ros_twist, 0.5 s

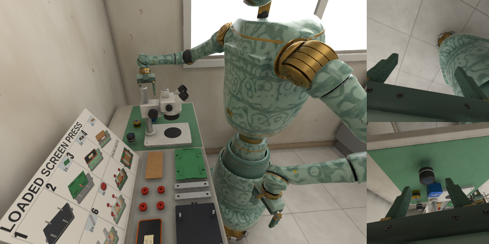R 501 -399 856, 2 57 -82, -100 3 0, 66. L 137 338 625, 0 0 -100, 0 -100 0, 110. Base. Camera 536 637 1340, -20 -80 -57, -97 25 -2

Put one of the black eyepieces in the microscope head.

right_twist: {linear: {x: 0.006, y: 0.037, z: -0.042}, angular: {x: 0.00, y: 0.00, z: 0.00}}
right_gripper: {position: 0.066}
left_twist: {linear: {x: 0.000, y: 0.000, z: 0.000}, angular: {x: 0.00, y: 0.00, z: 0.00}}
left_gripper: {position: 0.110}
cmd_vel: {linear: {x: 0.000, y: 0.000}, angular: {z: 0.000}}
